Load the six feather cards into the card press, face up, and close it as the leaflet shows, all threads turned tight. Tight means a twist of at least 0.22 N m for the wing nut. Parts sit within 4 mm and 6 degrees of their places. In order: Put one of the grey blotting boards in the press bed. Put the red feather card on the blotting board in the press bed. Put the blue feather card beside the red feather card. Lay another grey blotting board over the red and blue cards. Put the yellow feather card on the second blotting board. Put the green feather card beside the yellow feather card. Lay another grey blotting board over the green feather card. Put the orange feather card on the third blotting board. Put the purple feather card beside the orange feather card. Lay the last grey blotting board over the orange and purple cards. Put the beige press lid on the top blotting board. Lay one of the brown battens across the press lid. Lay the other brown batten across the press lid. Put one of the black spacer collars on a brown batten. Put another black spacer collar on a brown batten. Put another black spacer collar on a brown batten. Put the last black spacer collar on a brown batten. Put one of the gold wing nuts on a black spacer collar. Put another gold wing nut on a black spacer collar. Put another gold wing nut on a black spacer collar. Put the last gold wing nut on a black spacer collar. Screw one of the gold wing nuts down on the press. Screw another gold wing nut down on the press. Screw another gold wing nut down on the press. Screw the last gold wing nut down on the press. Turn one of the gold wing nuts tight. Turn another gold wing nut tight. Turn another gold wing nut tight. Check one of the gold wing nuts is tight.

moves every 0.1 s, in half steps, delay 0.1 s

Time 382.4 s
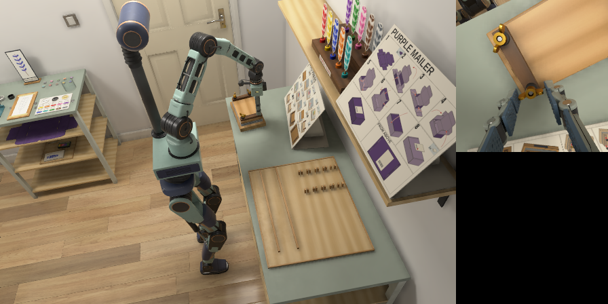C547 R501821620501600500496500600046e449693579

R500502500500490500500
R498502500500450500500
R498500498500406500500
R500500498500388500500
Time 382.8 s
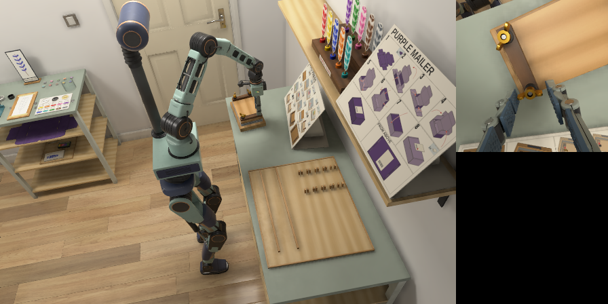C547 R501822620501600500479500598047e450693578

R500500500500382500500
R500500502500382500500
R500498500500382500500
R500500498500382502500e524502477
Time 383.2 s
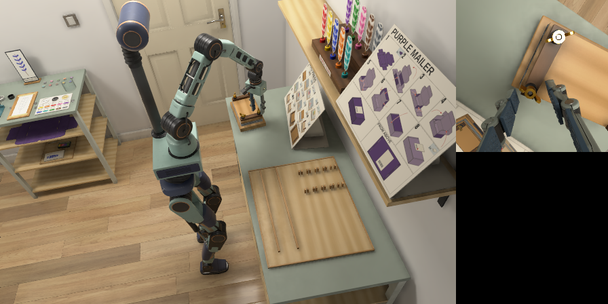C547 R500822620501600500412501547047e455693572

R500500498500382502500
R500500500500382500500
R500500498500384500500
R500500500500382500500
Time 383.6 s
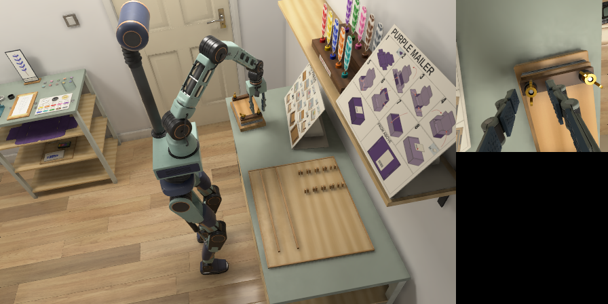C547 R501822620501600500408501460047e461693566

R500500500500382500500
R500500500500382500500
R500500498500390500500
R502500500500432500500
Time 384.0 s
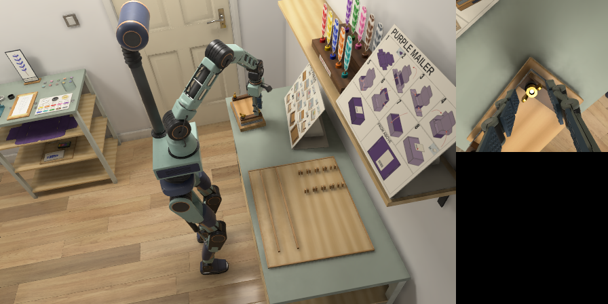C547 R501822620501600500474500403047e467696560

hold
hold
hold
R500500498500500500480
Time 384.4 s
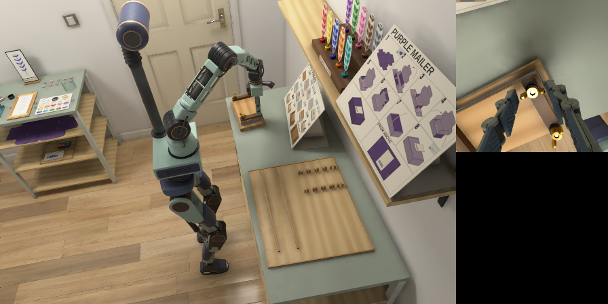C547 R501822620501600500504500400047e469697558

hold
R500500500
hold
R500500500500508500500
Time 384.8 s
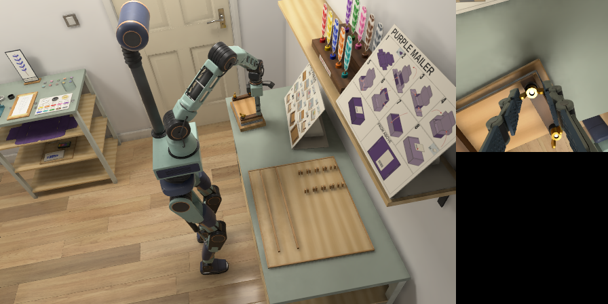C547 R501822619501600500504500400037e469697558

R500500500500546500500
R500502500500588500500
R500502500500608500500
R498502500500610500500
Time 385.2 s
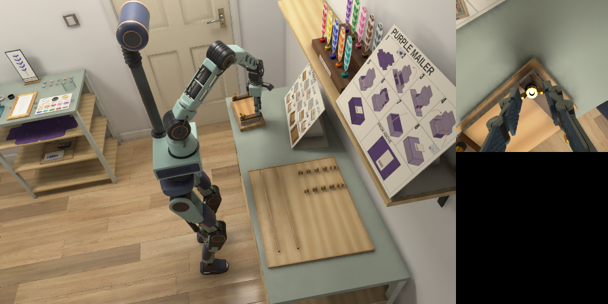C547 R501822619501600500470500405036e467696560

R498502500500610500500
R498502502500610500500
R498502502500612500500
R498502502500608498500
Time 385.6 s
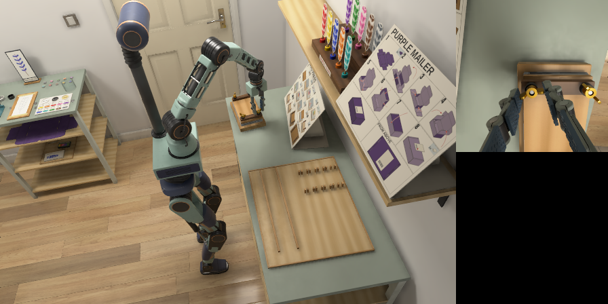C547 R501822619500600500409501459036e462694566

R498502502500610498500
R498502502500610500500
R498502502500610500500
R498502502500610500500
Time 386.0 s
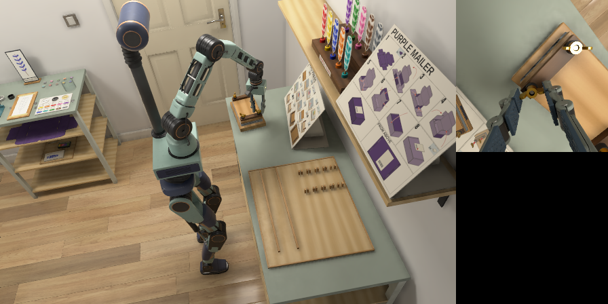C547 R501822620501600500408501540036e456693571

R498502502500610500500
R498502502500610500500
R500502502500608500500e471506532
R500502502500612500500
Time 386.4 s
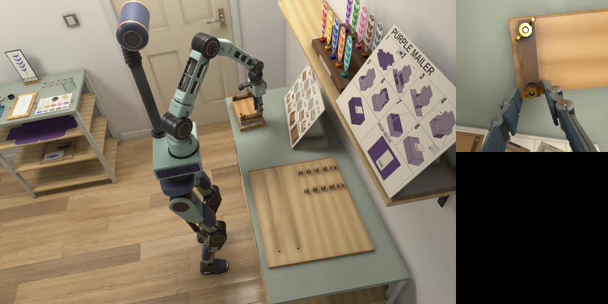C547 R501822619501600500467500595036e451693577

R500502502500608500500
R500502502500610500500
R500502502500612498500
R500502502500608498500
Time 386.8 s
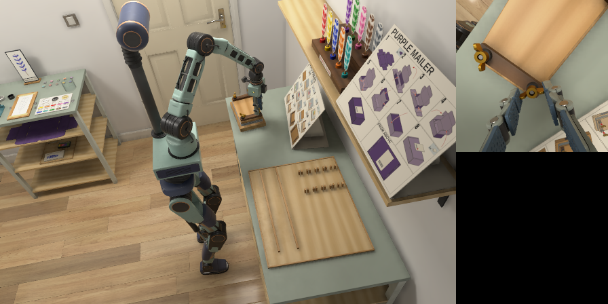C547 R501822619500600500549500587036e445694583

R500502502500608498500
R500502502500612500500
R500502502500610498500
R500502502500612498500
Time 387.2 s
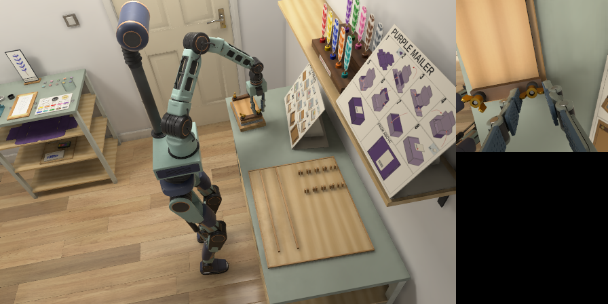C547 R501822619500600500597500523036e440696588

R500502502500610498500
R500502502500608498500
R500502502500608500500
R500502500500602500500
